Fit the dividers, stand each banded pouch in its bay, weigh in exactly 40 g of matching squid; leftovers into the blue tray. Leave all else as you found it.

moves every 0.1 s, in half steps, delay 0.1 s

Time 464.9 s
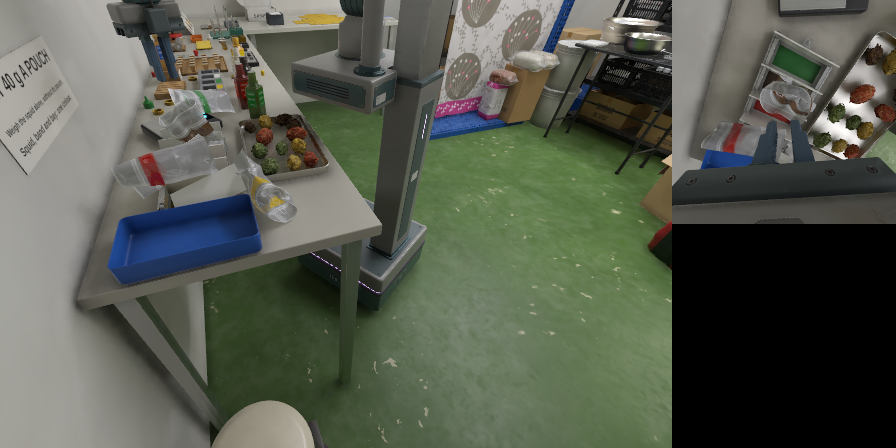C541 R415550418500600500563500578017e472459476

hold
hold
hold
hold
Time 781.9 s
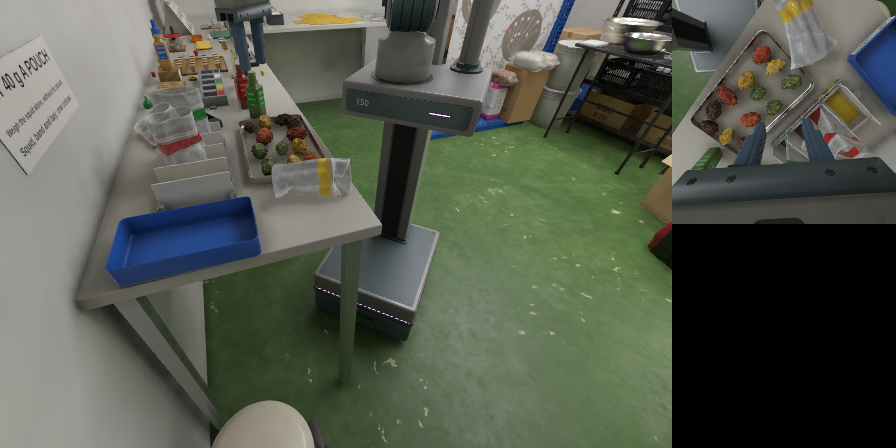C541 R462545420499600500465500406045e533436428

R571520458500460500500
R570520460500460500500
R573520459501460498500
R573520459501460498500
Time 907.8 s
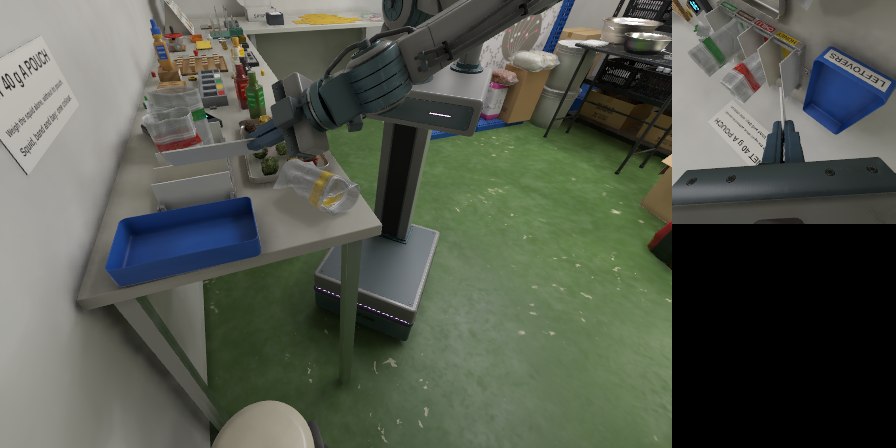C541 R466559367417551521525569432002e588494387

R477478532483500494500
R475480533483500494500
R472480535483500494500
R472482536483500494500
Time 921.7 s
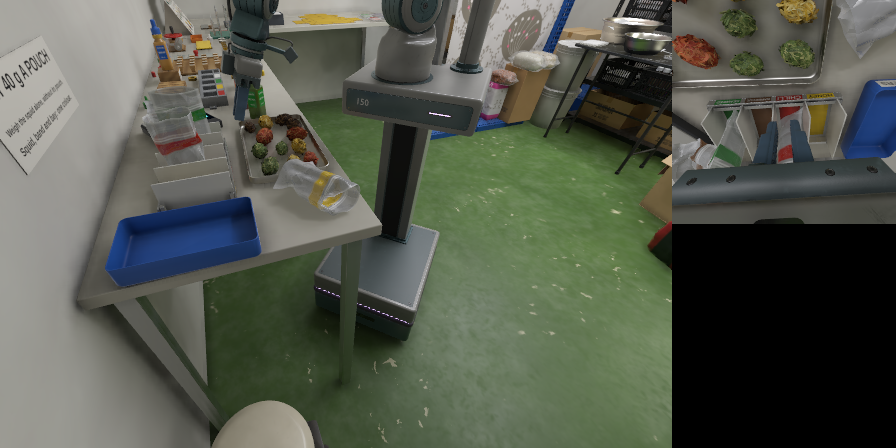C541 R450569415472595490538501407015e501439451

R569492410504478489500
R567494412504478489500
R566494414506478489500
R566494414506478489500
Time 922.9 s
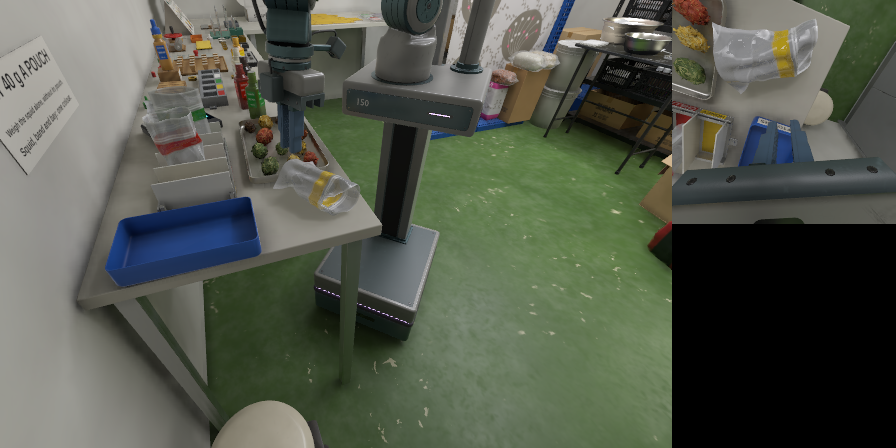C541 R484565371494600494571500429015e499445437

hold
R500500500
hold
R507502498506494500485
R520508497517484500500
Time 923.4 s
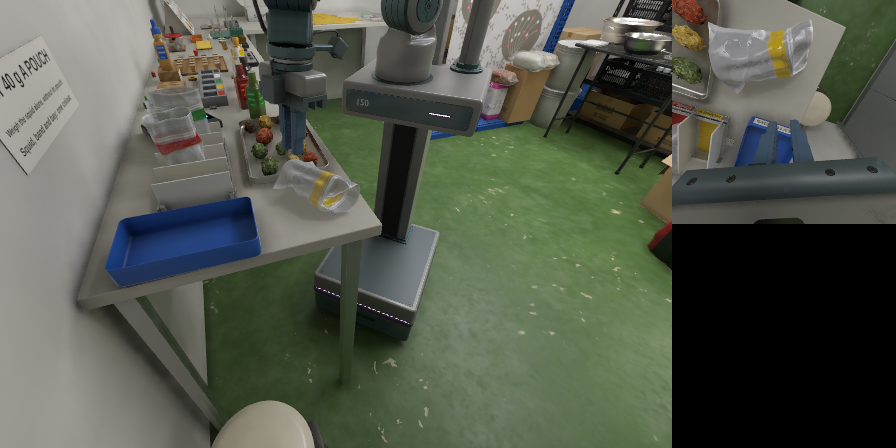C541 R485565370494600494571500429015e498445436

R533514493525476501500
R537516492530474500500
R536514494530474500500e493532449
R534512494530474500500
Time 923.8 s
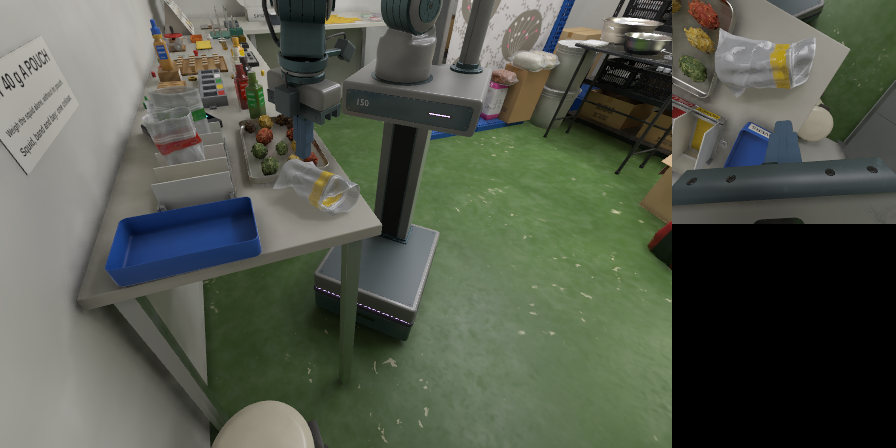C541 R490567369494599508580510441000e498449429

R534512494530474500500
R534514494530474500500
R534514494530474500500
R534512494530474500500
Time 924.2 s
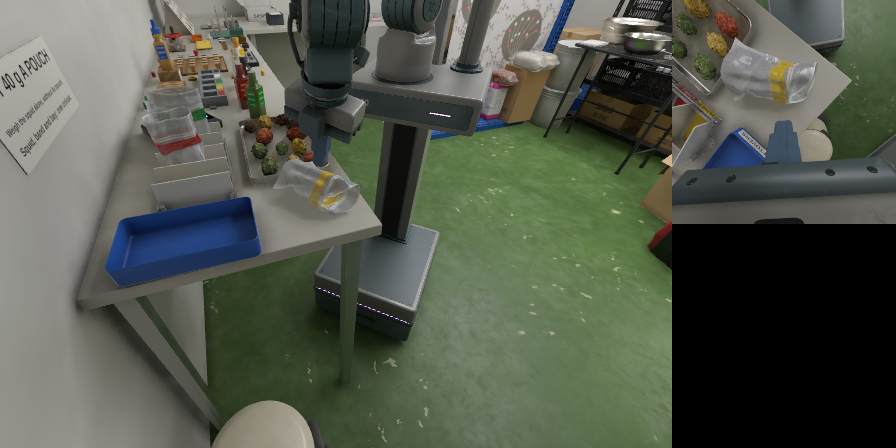C541 R497570367490596527589521460000e498456418

R534512494530472500500
R533512493530472500500
R530514494530474500500
R527516495530474500500
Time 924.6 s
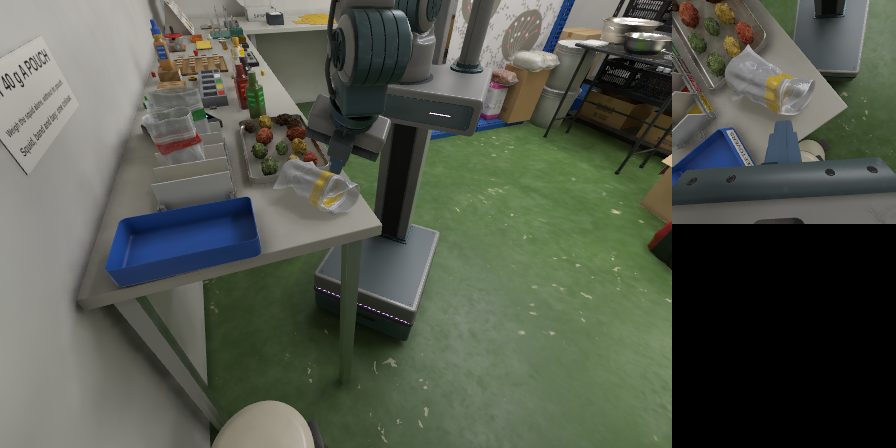C541 R504572366483588544595527483000e501464407

R526518499530474500500
R523518500529474502500e522550453
R521518501529474502500
R517520500530474500500
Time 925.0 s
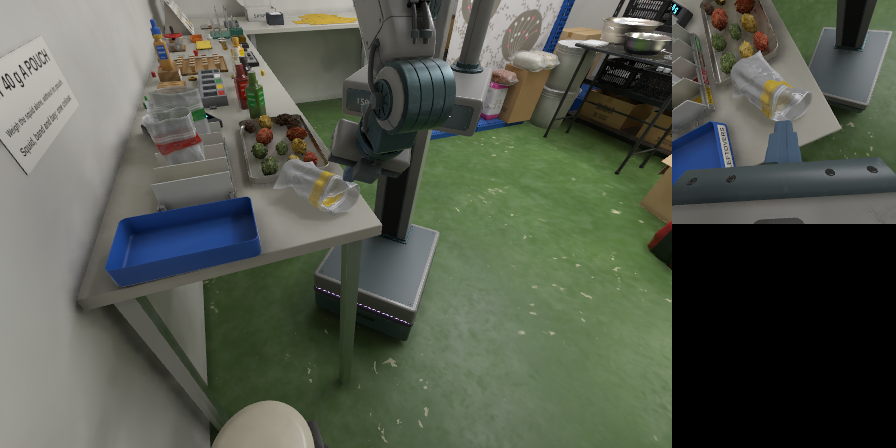C541 R509575366473577558596528507000e506474396

R515520501530474500500
R514522503530474500500
R511522504530472500500
R509522505530472500500
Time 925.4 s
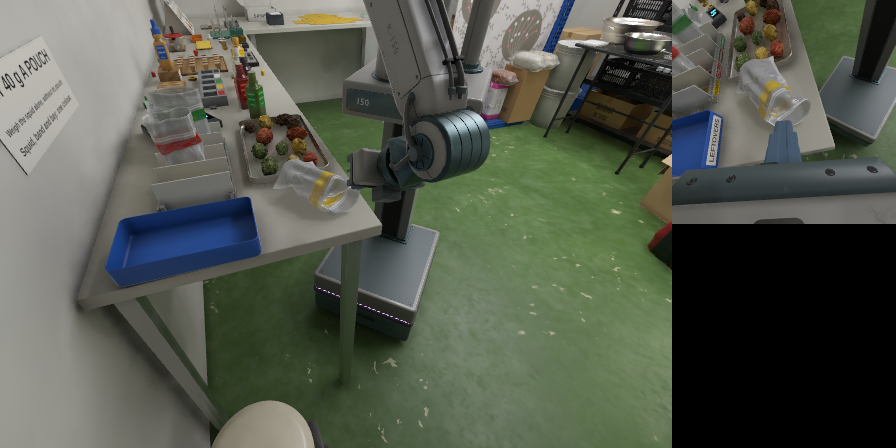C541 R512579366461564566592525530000e512484388

R507522505530474500500
R505524504530474500500
R504528506530474500500e546542472
R504528508530472500500e563530474
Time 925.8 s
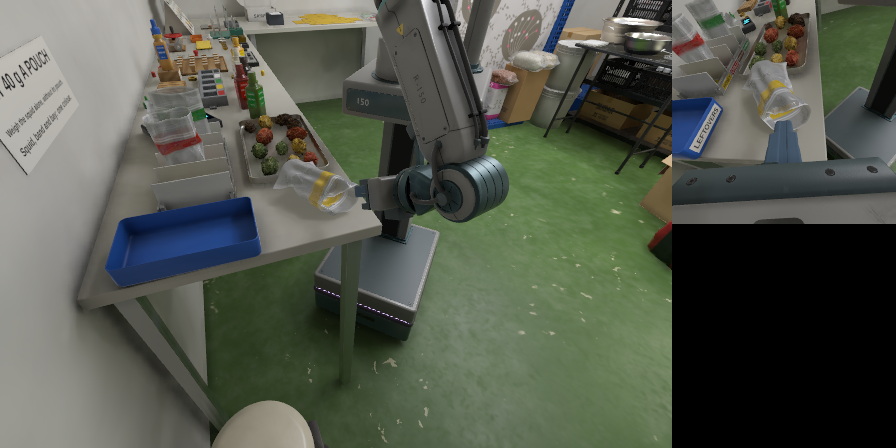C541 R514584367448549570584516552000e518493382

R504526508529472502500e567530476
R502526505529472502500e565532479
R500524504523480500500e552528485
R499512502511490500500
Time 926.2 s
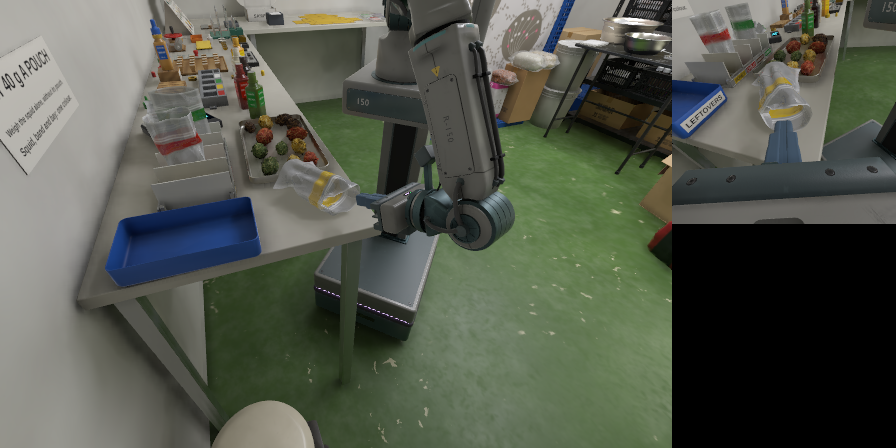C541 R514590368434534567572504569000e531500377

hold
hold
R500500500500500500500
R499502504
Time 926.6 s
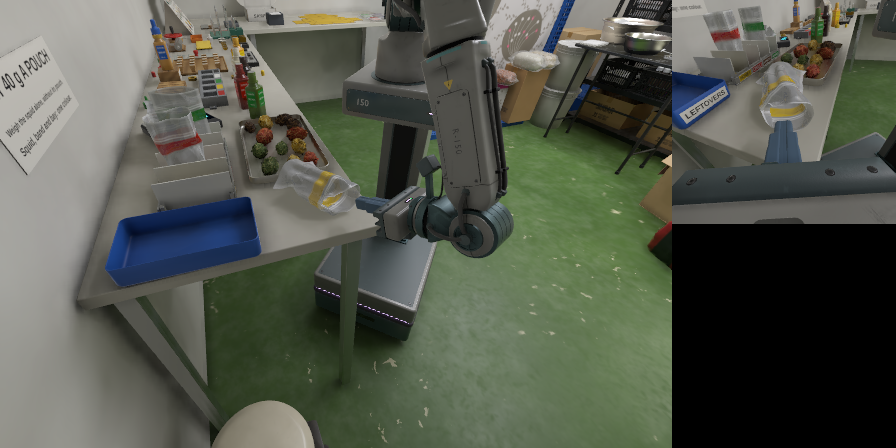C541 R514591368431531566569500572000e534502376

R488514521498496499500
R473526543499492497500
R451528563499492497500
R436524570498494499500
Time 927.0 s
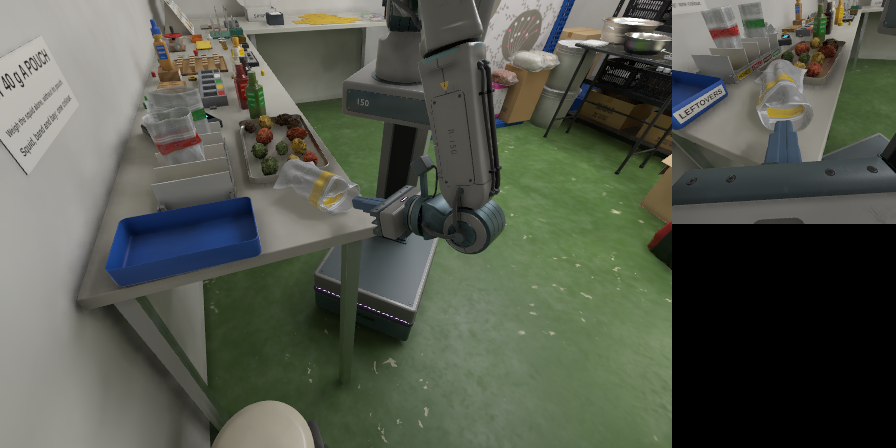C541 R512594373430532564567500574000e533501377

R435516561
R449510545
R472504524
hold
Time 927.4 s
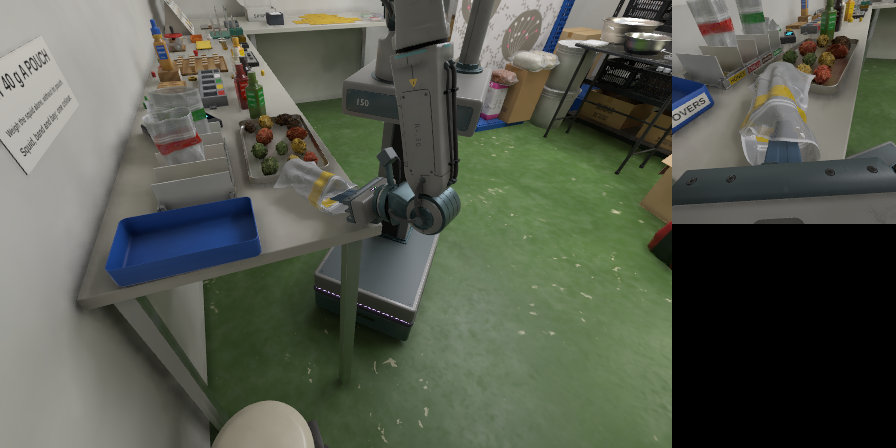C541 R500598385428532562565500576000e526498379

R500500500
hold
hold
hold
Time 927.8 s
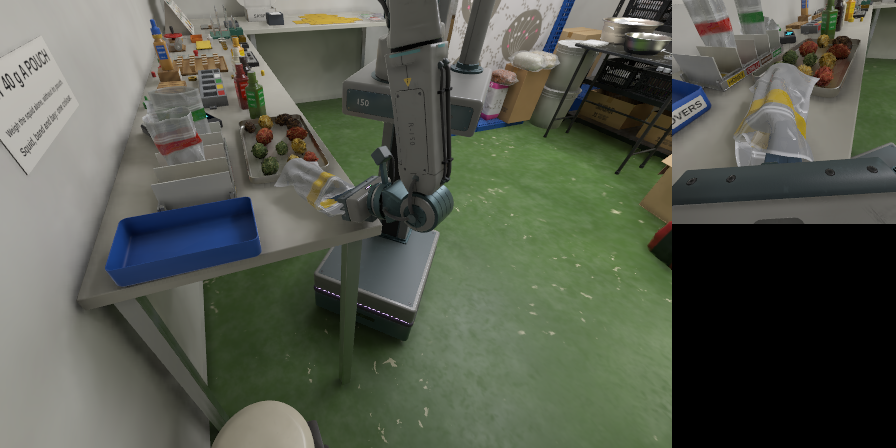C541 R499598386428532562565500576000e525497379

hold
hold
hold
hold
hold
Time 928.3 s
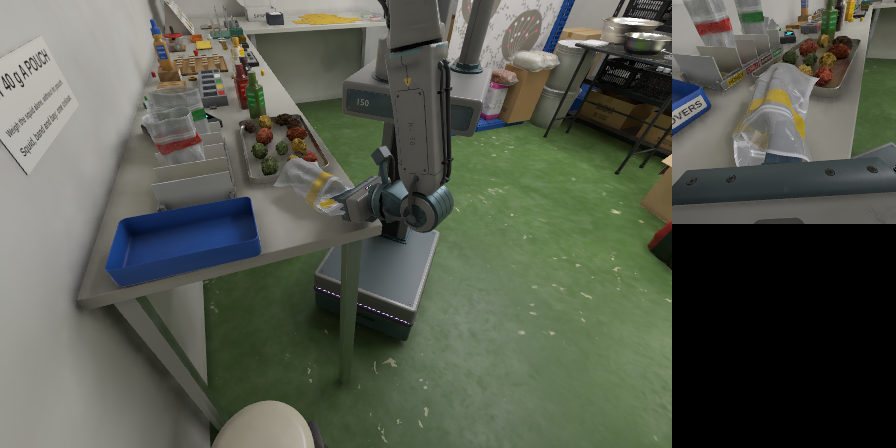C541 R499598386428532562565500576000e525497379

R500500500500500500530
hold
hold
hold
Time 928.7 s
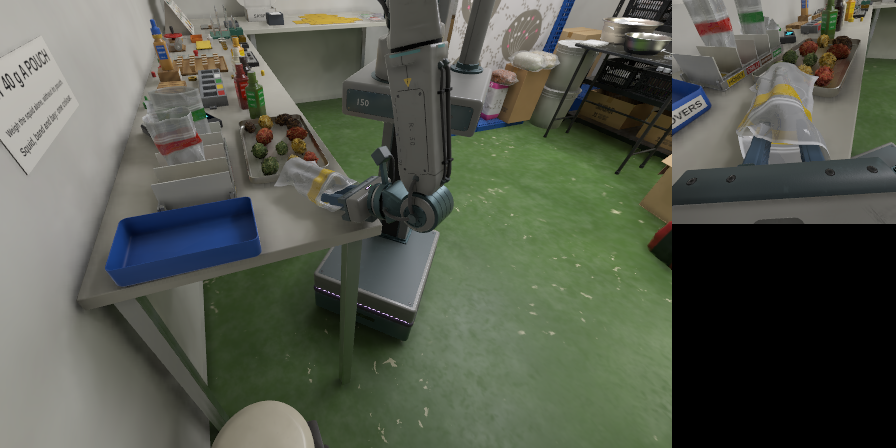C541 R499598386428532562565500576030e525498379

R499498502500500500525
hold
R500500500
hold
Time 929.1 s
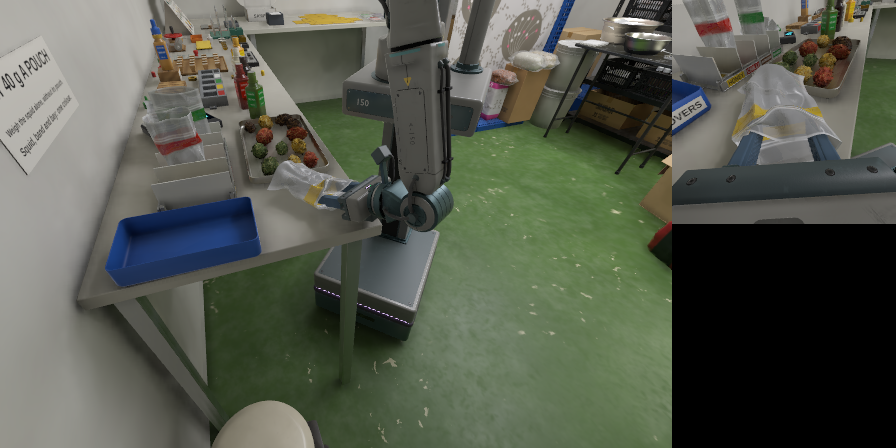C541 R499598386428532562565500576052e525497379

hold
hold
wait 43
R503476499497500497500e490474509
R504448495496500494500e486444520
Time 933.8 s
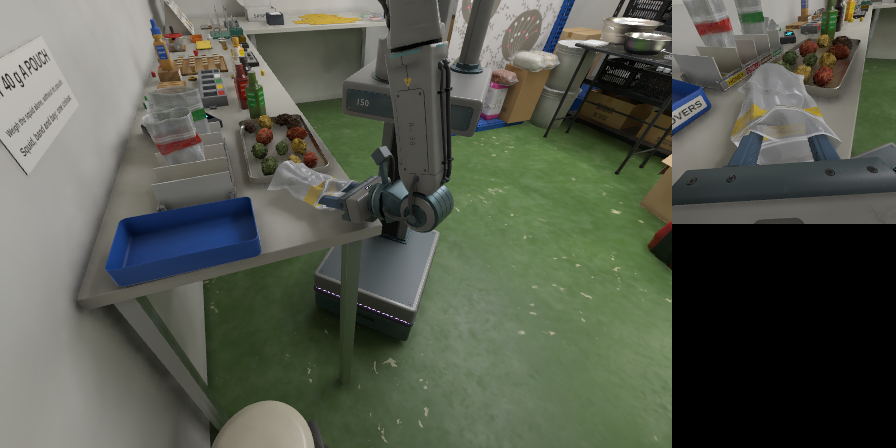C541 R499598386428532562565500576052e525497379

R503418492491500490500e485410535
R500408494488500487500e485396546
R494420498484502481500
R489446502480504478500
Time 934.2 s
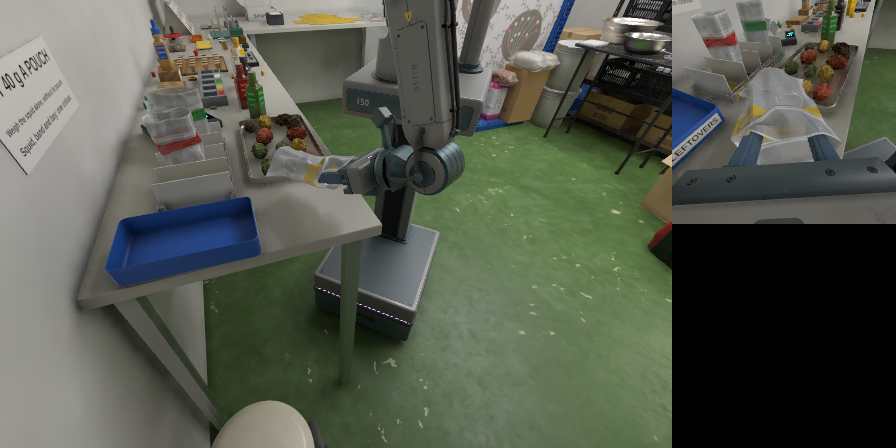C541 R499582384431542559565501576052e522482385

R480462503479506477500
R477464504477506476500
R475462506477506476500
R477462504477506475500
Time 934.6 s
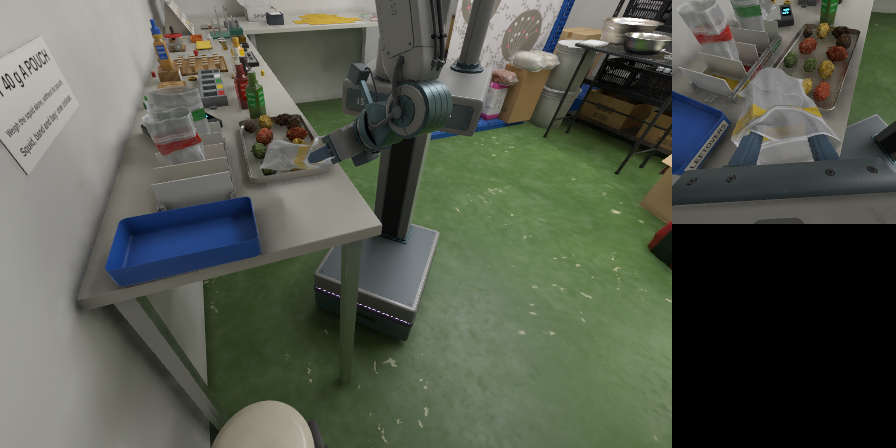C541 R495573385442562553568501573052e516465398

R475464504477506475500
R474466501477506476500
R471468502477506476500
R470468500477508476500
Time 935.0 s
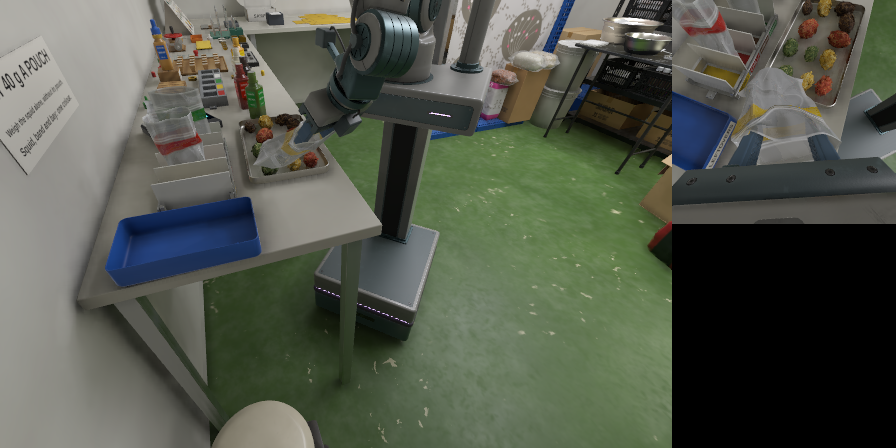C541 R491566386456579544572501570052e511452412

R464468499476510478500
R458466499475512480500
R451466499477516483500
R448468498478518483500
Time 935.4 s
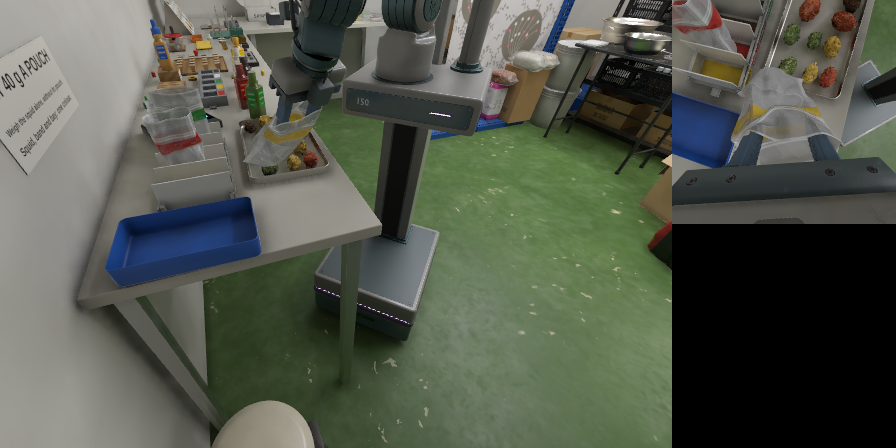C541 R484561385470589533576501565052e507445427

R442470496478520485500
R439472492476520485500
R437474492475522487500e468502546
R437476492477522487500
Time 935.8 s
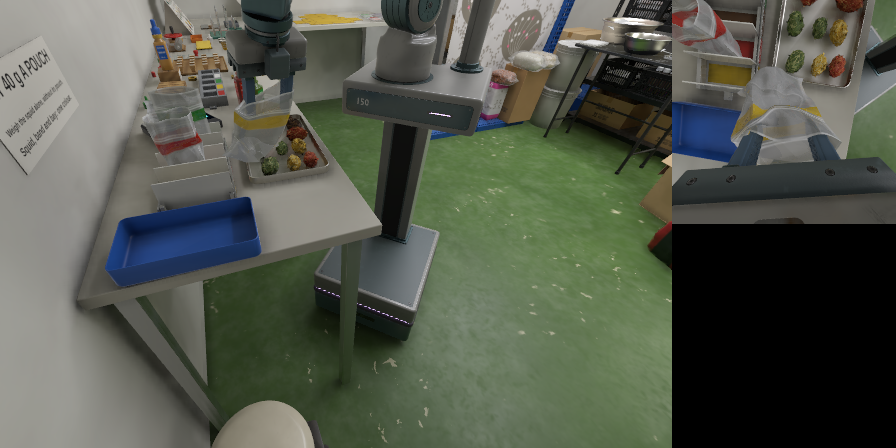C541 R471553384486597519585502552052e503442437

R437476492478520485500
R435476491478520485500
R422478492481516489500
R406482495484512492500
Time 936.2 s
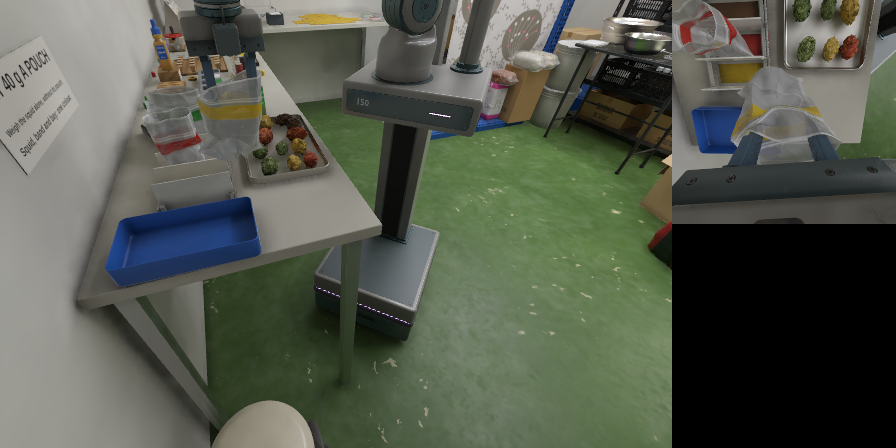C541 R458549382497600505592501539052e496444444

R395490495491508495500
R393496497
R412502497
R436502500
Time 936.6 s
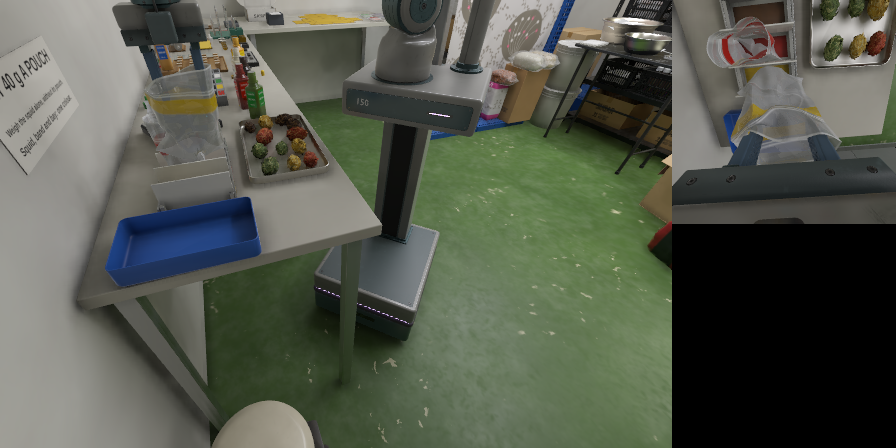C541 R437547381501600500594499534052e485451446

R466500500
hold
hold
hold
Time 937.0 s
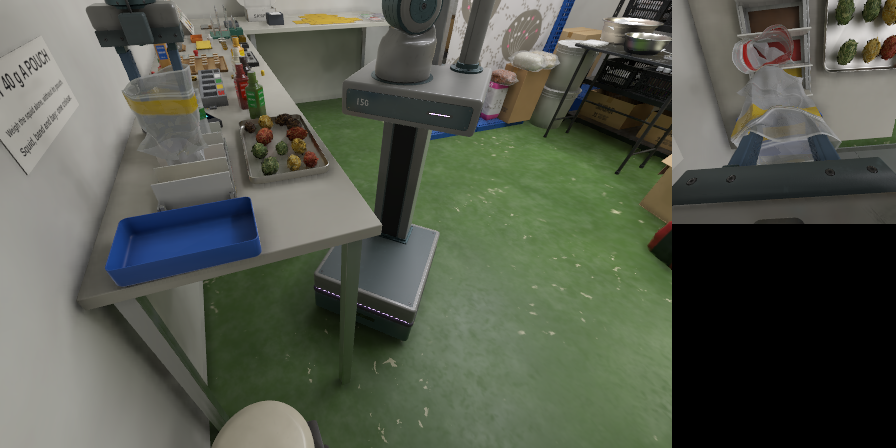C541 R431547381500600500594500535052e481456445

hold
hold
R498510512487502495500
R496522522474506490500
R494528534466508488500
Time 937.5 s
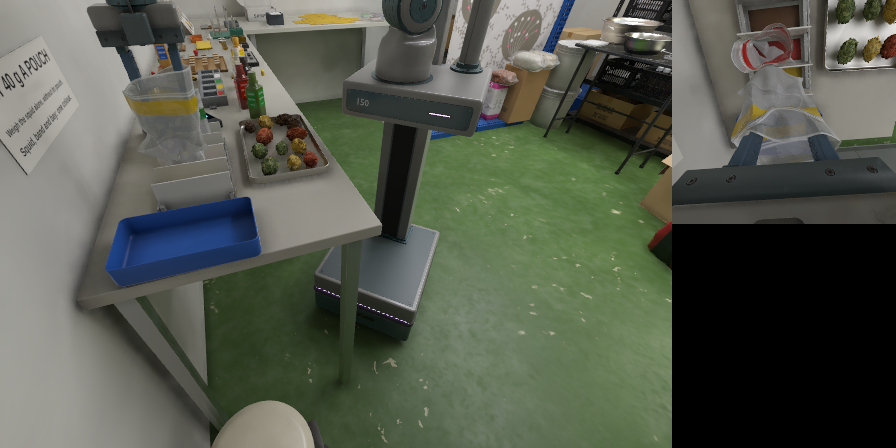C541 R431547381500600500594500535052e481455446

R496524528468506488500
R498514516479504492500
hold
hold
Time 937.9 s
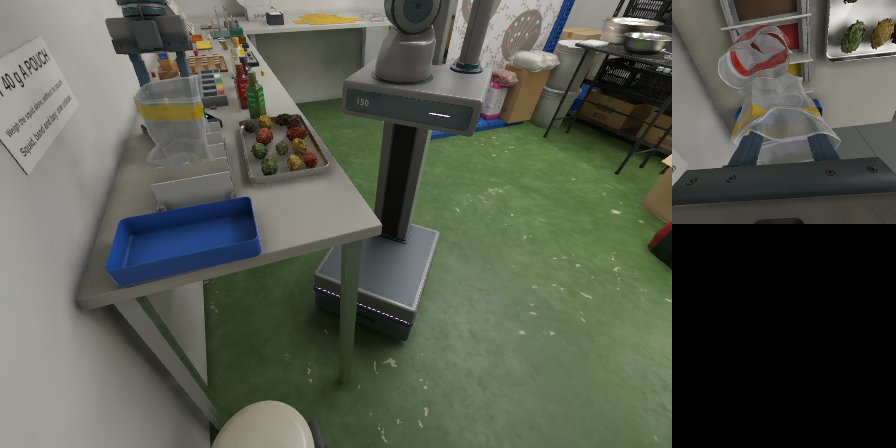C541 R430552387508597477595499530052e477456459

hold
hold
R503508499496500511500
R508520496492500523500
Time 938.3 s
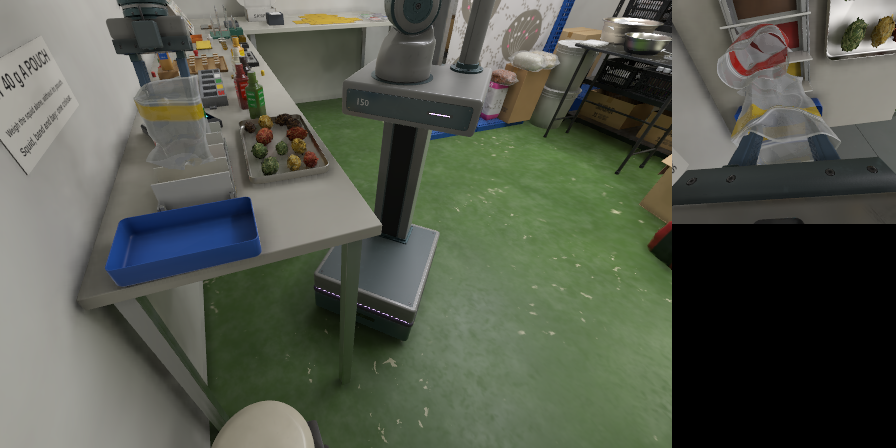C541 R430552386508597477595499530052e477456459

R515536499492500521500
R516548502495500513500
R514554503
R514548503
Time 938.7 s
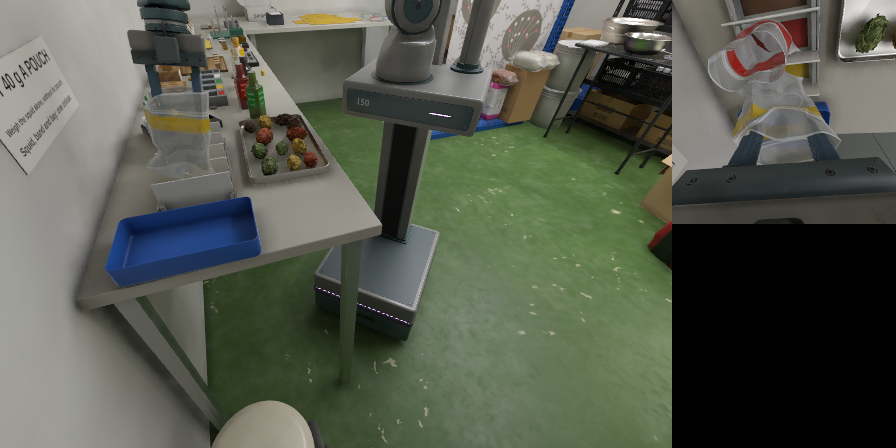C541 R432557386497596473595512530052e480453459

R509528503
hold
R500500500499500502500
hold
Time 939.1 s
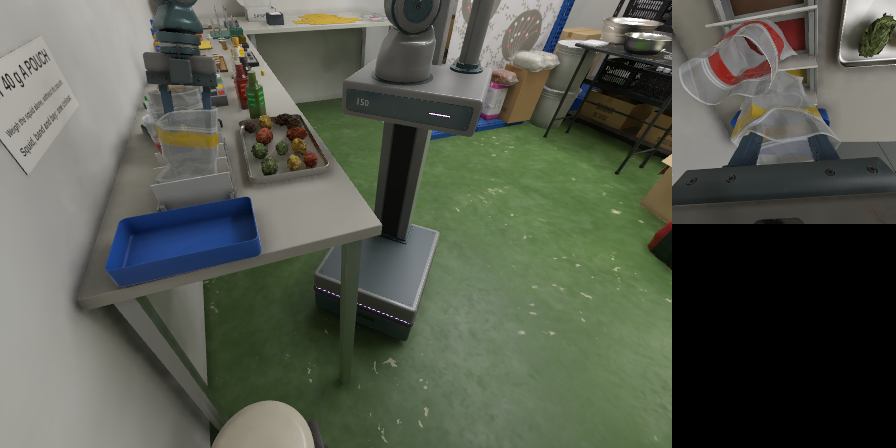C541 R434565387496596472595513530052e479455458

hold
hold
R494520500504500489500
R485540499508500479500e452554497
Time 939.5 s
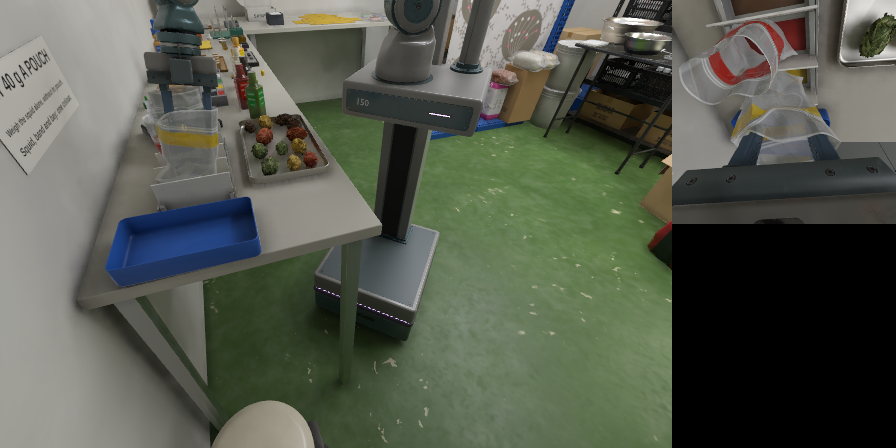C541 R434565387495596472595514530052e479454458

R476542495510500472500
R470530493511500470500
R471520491512500468500
R471518491510500472500
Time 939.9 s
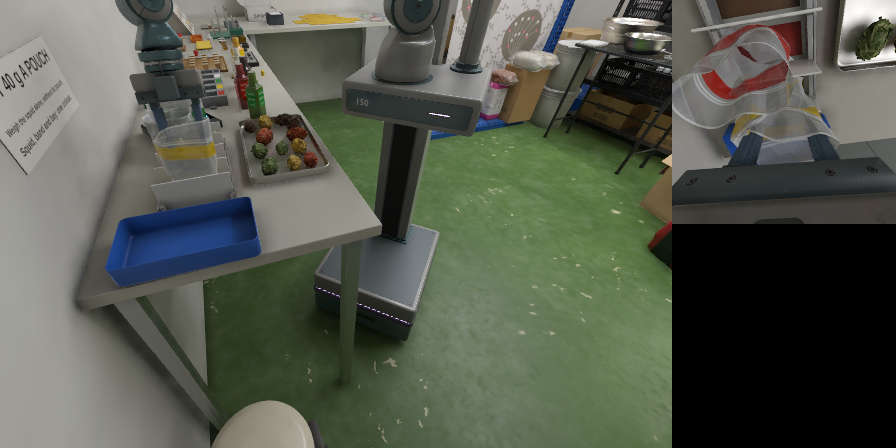C541 R430572386512597478595495530052e469467456

R481512495507500481500
hold
hold
hold
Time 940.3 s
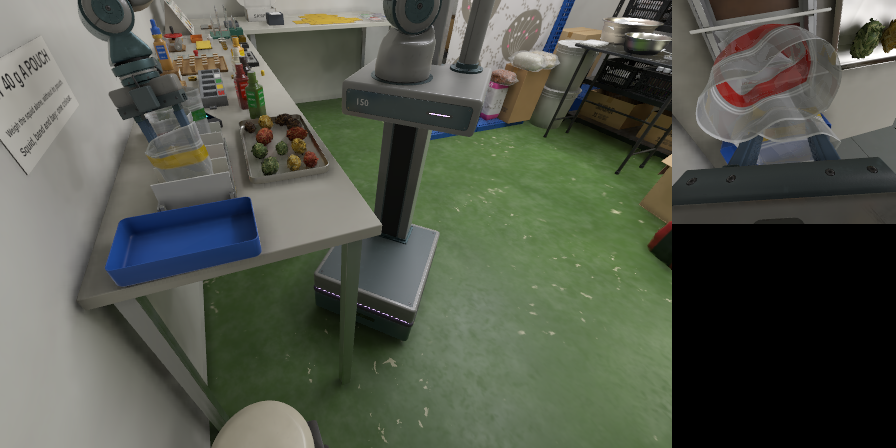C541 R426574385526595483593480530052e463477452

hold
hold
hold
hold
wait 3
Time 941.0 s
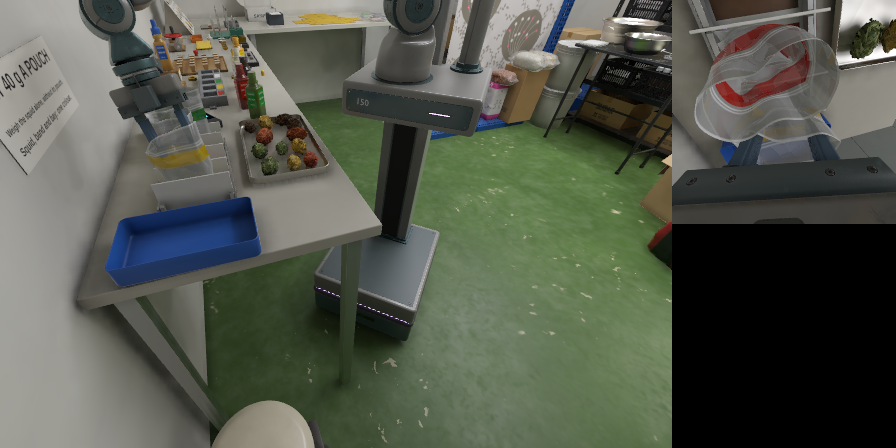C541 R426574385525595483593481530052e463477452

hold
hold
hold
hold
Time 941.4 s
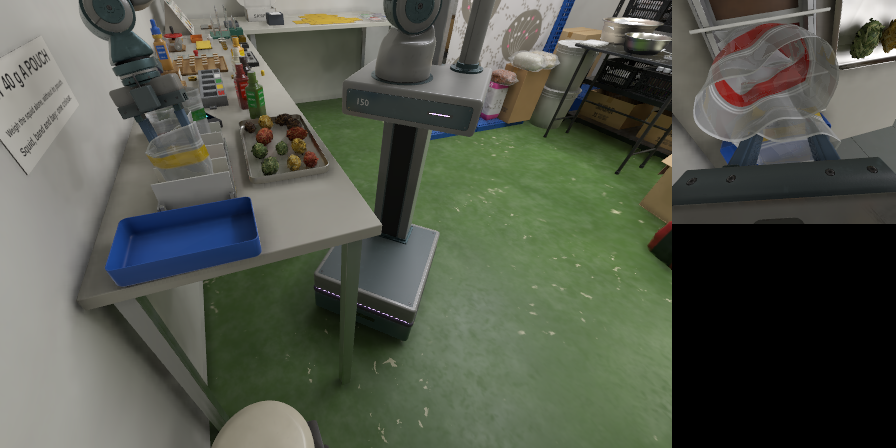C541 R426574385525595483593481530052e463477452

hold
hold
hold
hold
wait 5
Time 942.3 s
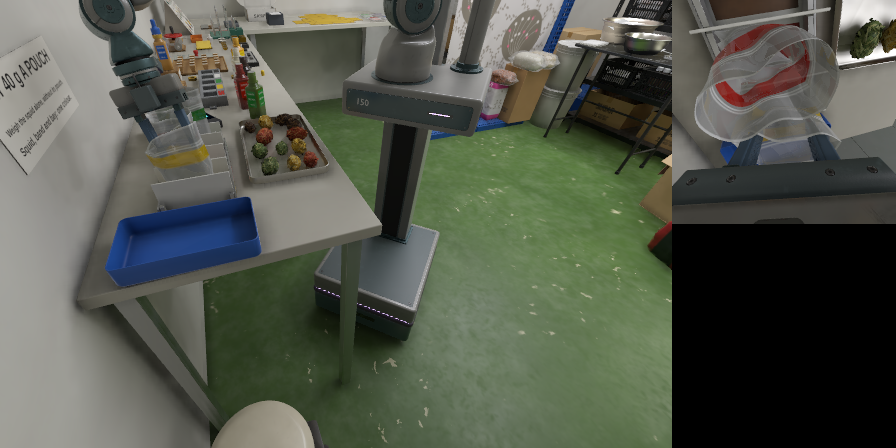C541 R426574385525595483594481530052e463477452

hold
hold
hold
hold
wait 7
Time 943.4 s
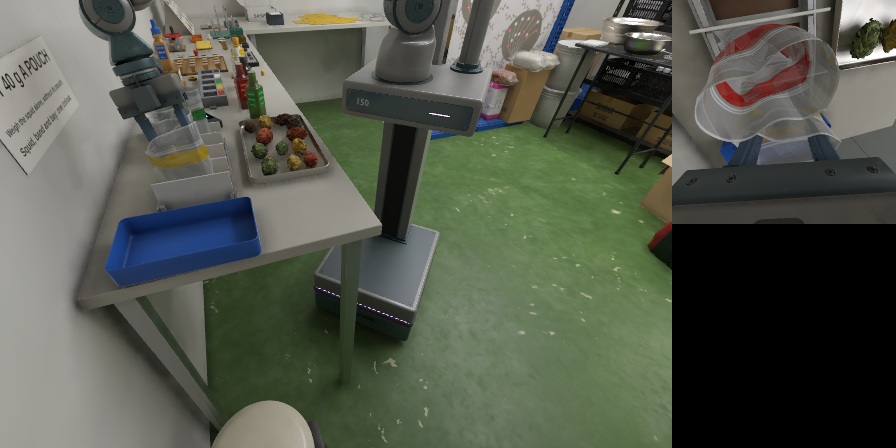C541 R426574385525595483594481530052e463477452

hold
hold
hold
hold
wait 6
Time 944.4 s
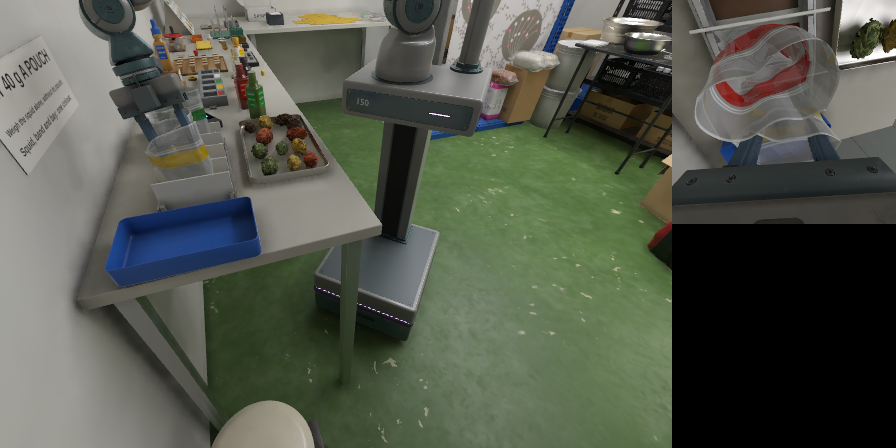C541 R426574385525595483594481530052e463477452

hold
hold
hold
hold
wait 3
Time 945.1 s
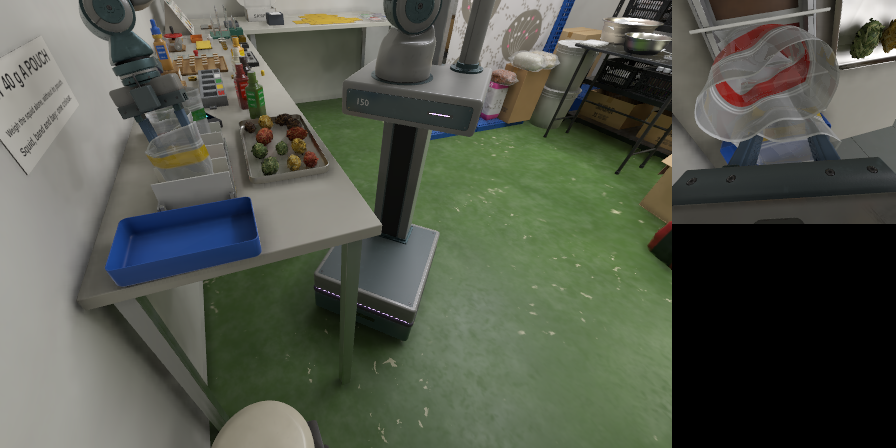C541 R426574385525595483594481530052e463477452

R500502500
R500504500500500500490
R500504500500500500490
R501502498500500500490
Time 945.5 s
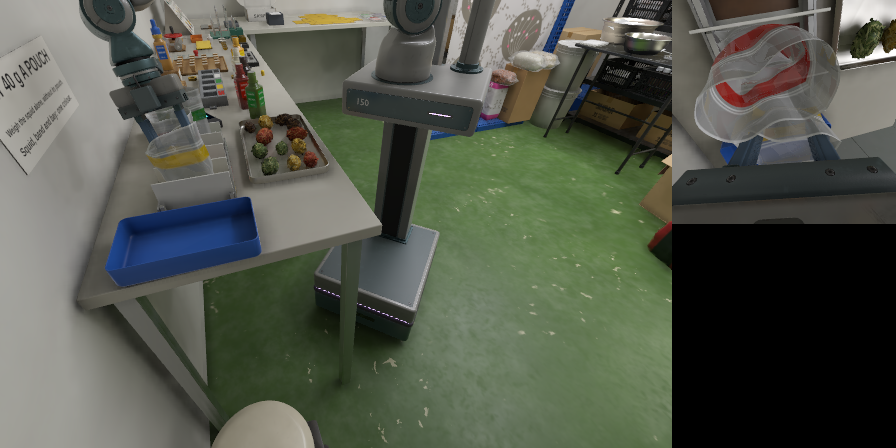C541 R426575385525595483594481530042e463477452

R501500498500500500490
R500500500500500500490
R500500500500500500490
R500500500500500500485
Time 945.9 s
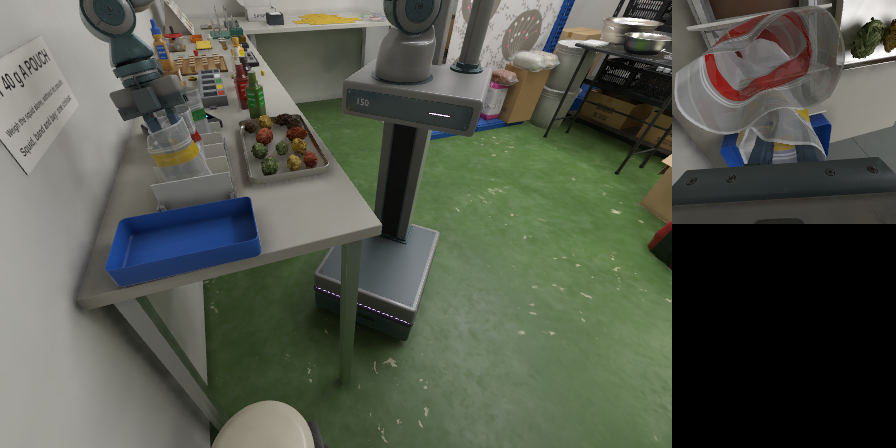C541 R426575385525595483593481530022e463477452

hold
R500494500
R502470501
R501442503
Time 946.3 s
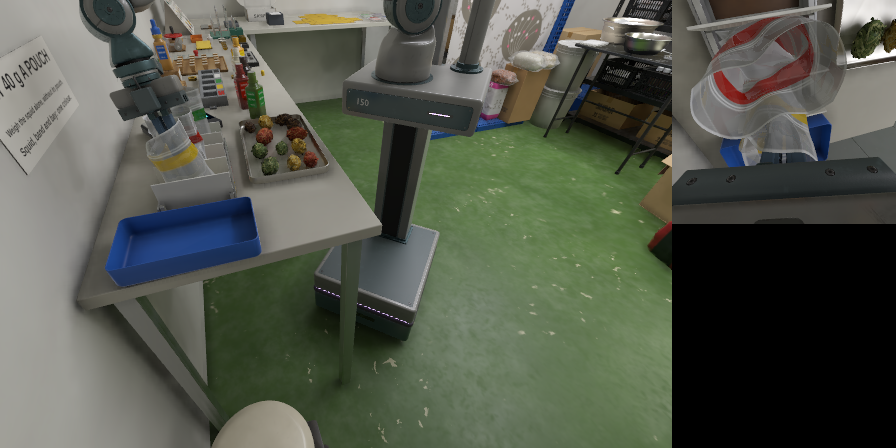C541 R426575385525595483593480530005e463477452

R502422505504500506500
R501418509508498512500
R498428510512494519500
R495444513516492527500
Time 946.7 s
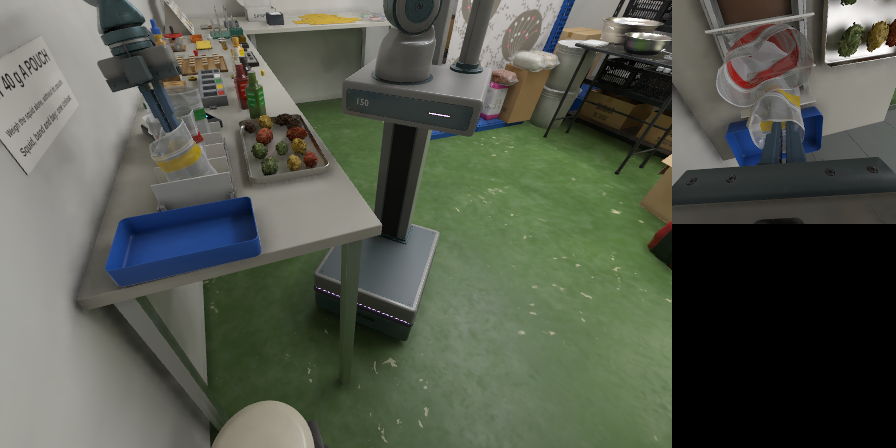C541 R426561386521597486594484530005e468468453

R492456516519492530500
R494460515517492528500
R497474509511496517500
R499488504506498507500
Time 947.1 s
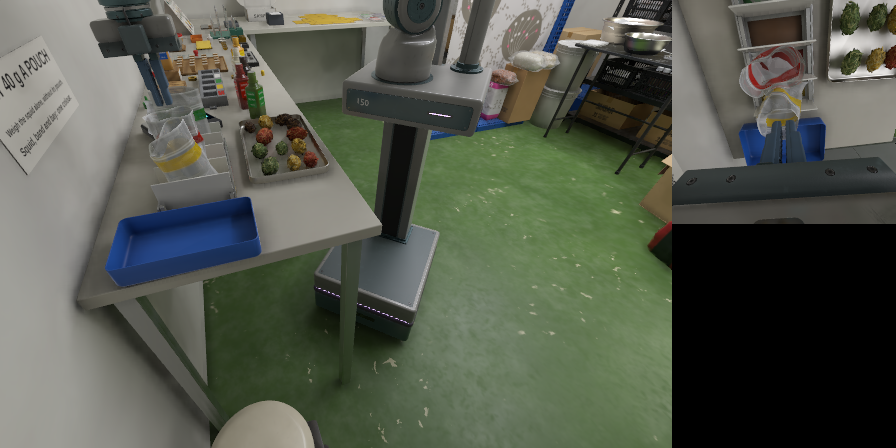C541 R425551389503600498594498534005e478458450

hold
hold
hold
hold
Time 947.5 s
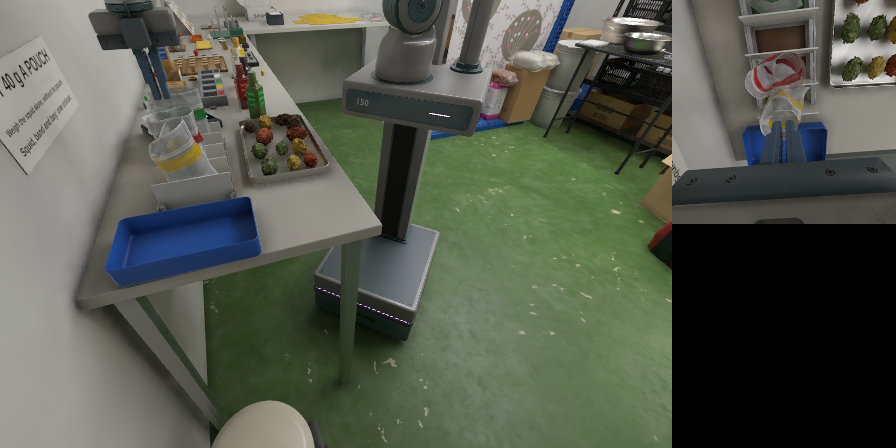C541 R425550389500600500594500535005e479456449

R500502500
hold
hold
hold
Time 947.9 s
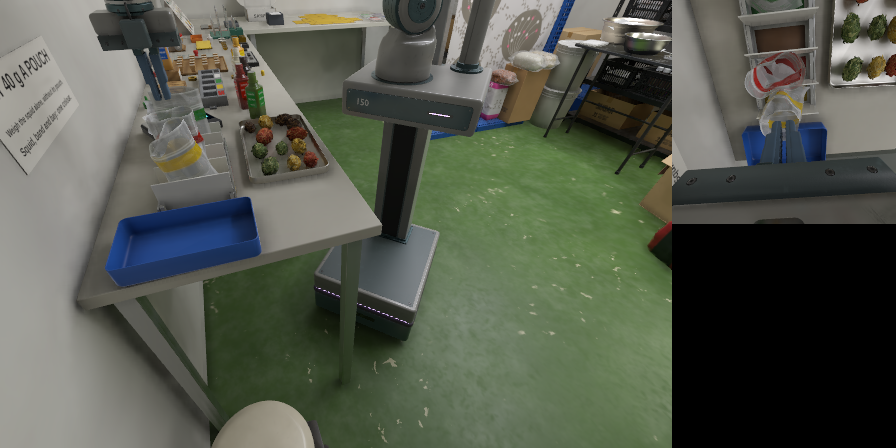C541 R425550389500600500594500535005e479456449

R497500509500500500540
R491500520500500500540
R484500531500500500540
R482498538500500500540
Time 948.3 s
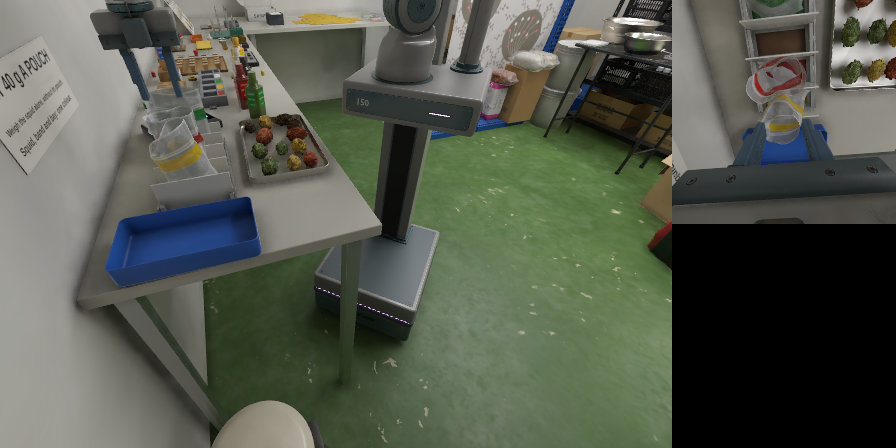C541 R424550392500600500594500535045e479456450

R479498546500500500540
R474498552500500500527
R470498559e492500538
R468498565
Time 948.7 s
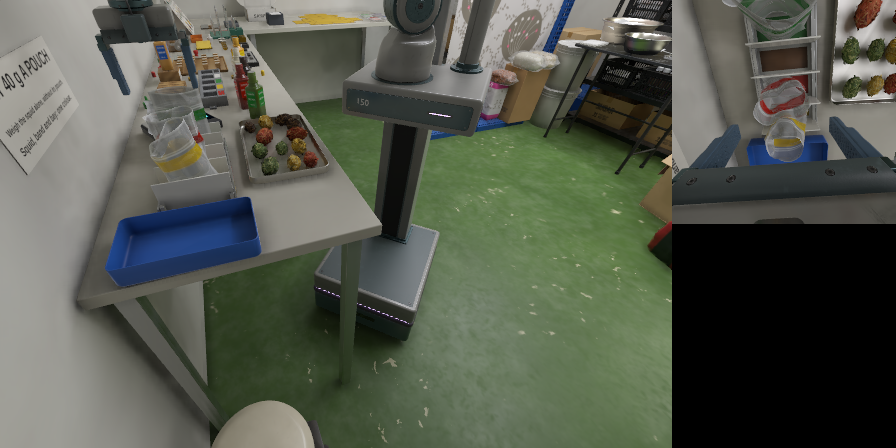C541 R419550401500600500594500535110e478455455

R464498574
R460498579
R454500585
R448502589
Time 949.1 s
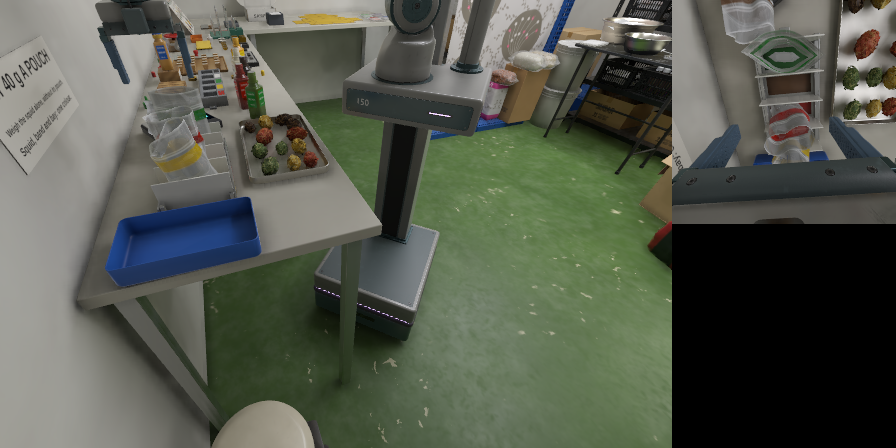C541 R411549416500600500594500535110e477456463

R440506593496500499500
R434508591494500498500
R432514586492500497500
R434516576492500497500
